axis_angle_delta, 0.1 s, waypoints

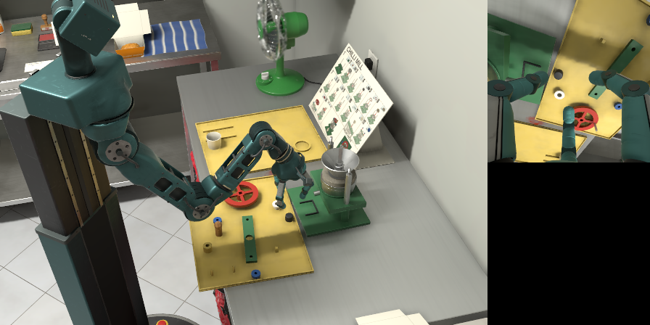R 392 343 156, 1 0 -100, -87 -49 -1, 64, tips 0 -40 152, 35 20 153, -35 20 153. Base. Camera 889 -826 1356, -37 67 -64, 89 45 -4

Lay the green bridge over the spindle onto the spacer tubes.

position: -3.3 -2.9 -3.2; rotation: -0.09 0.08 -0.99 1.8; gripper: 6.4; thumb: 0.0 0.0 0.0; index: 0.0 0.0 0.0; middle: 0.0 0.0 0.0
base: 0.0 0.0 0.0
